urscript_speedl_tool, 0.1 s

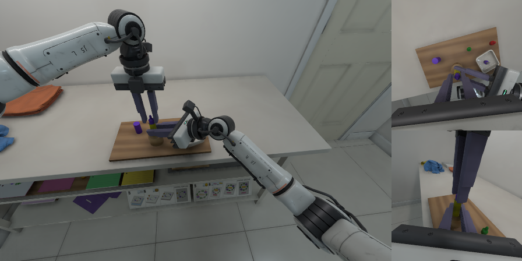R -151 397 404, -86 38 35, 38 1 92, 21. L -151 344 403, 0 100 0, 100 0 1, 27. Camera 471, 0 70 71, 100 0 0

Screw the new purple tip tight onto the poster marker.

speedl(in_tool([0.000, 0.000, 0.000, 0.00, 0.00, 0.00]), a=5) # right
rq_move(255) # right
speedl(in_tool([0.000, 0.000, 0.000, 0.00, -0.02, -2.04]), a=5) # left
rq_move(202) # left
